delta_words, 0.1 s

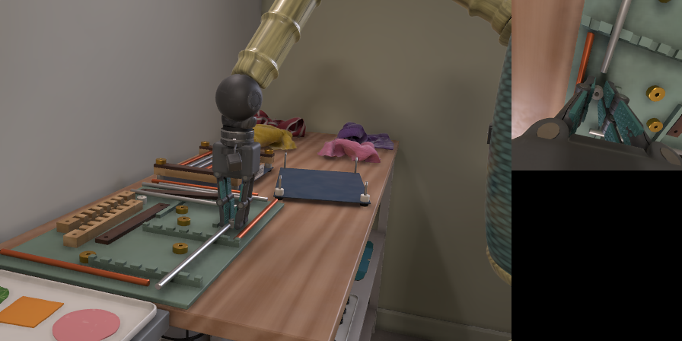R -26 335 957, 0 100 0, -95 0 31, 16. Base. Camera 366, 1 24 97, 100 -5 0

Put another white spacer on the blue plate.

R up 2 near 1 close 6 B500500500
